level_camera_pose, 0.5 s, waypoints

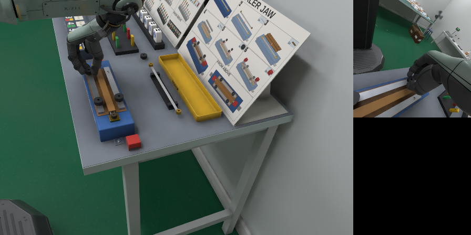R -219 483 710, 0 100 1, -92 0 40, 13, tips 18 41 148, 31 73 149, 8 74 149, -13 52 68. Base. Camera 1361, 5 68 73, 100 -7 0
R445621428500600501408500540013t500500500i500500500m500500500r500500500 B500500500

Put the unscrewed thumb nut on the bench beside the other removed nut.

R445620428500600500408500539000t502516495i498493498m500493498r500500499
